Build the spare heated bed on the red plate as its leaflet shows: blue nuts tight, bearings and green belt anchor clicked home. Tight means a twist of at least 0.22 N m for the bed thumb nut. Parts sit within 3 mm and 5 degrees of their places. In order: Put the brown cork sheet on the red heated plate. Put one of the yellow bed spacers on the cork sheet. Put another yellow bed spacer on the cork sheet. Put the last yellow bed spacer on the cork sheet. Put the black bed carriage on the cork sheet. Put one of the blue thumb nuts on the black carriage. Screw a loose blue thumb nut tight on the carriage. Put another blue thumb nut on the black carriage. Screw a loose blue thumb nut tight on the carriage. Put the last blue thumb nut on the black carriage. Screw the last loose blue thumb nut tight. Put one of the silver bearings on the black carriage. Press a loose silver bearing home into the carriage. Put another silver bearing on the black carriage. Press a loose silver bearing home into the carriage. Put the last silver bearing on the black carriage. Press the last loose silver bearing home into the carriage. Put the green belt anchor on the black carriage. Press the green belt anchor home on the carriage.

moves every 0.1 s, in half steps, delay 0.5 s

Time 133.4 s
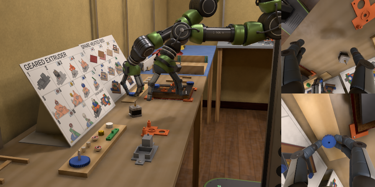C516 R488605615500600500585500447029t500477644i512524646m488523646e574508634 L521587543500600500413500450121t500570646i512431647m488431647e623525549

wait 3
R500482500
R502464500
R510442498500498500500
R526428493500496498500
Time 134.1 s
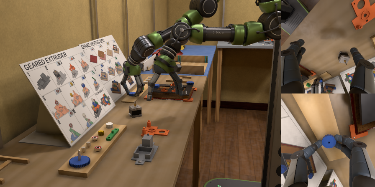C516 R488605615500600500585500447029t500477644i512524646m488523646e574508635 L521587543500600500413500450121t500570646i512431647m488431647e623525549

R560438483500486498500
R595458472500478498500
R627480463500470498500
R643492457500466498500
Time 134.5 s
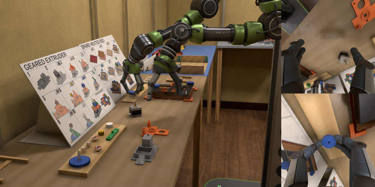C516 R488603615500600500585500447029t500477644i512524646m488523646e575509635 L521587543500600500413500450121t500570646i512431647m488431647e623525549

R651498453500464498500
R653502453500464496500
R653502453498464496500
R651502453498466496500
